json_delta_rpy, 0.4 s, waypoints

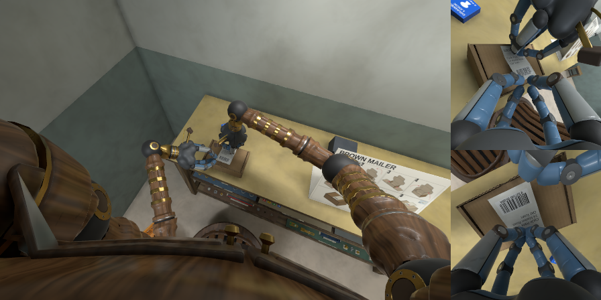R 572 92 88, -3 6 -100, 97 23 -2, 2, tips 0 -12 178, 11 -1 178, 0 9 177, -10 -1 177. L 473 166 124, 31 -78 -54, 25 -49 84, 16, tips 0 18 178, 18 0 179, 0 -18 179, -18 0 179. Base. Camera 96 15 917, 48 11 -87, 22 -98 0

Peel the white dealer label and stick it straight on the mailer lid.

{"right": {"position": {"x": -1.8, "y": -1.4, "z": -14.7}, "rotation": {"roll": -0.1, "pitch": 0.5, "yaw": 0.0}, "grip": 0.00, "thumb": {"thumb_x": 0.0, "thumb_y": 8.1, "thumb_z": -4.3}, "index": {"index_x": -13.3, "index_y": 0.8, "index_z": -7.4}, "middle": {"middle_x": 0.0, "middle_y": -11.5, "middle_z": -6.4}, "ring": {"ring_x": 11.4, "ring_y": 0.8, "ring_z": -6.4}}, "left": {"position": {"x": 1.1, "y": -0.2, "z": -0.5}, "rotation": {"roll": 0.0, "pitch": 0.1, "yaw": -0.1}, "thumb": {"thumb_x": 0.0, "thumb_y": -0.7, "thumb_z": -0.1}, "index": {"index_x": -0.2, "index_y": -0.3, "index_z": 0.1}, "middle": {"middle_x": 0.2, "middle_y": 0.2, "middle_z": 0.2}, "ring": {"ring_x": -0.1, "ring_y": -0.1, "ring_z": 0.0}}}
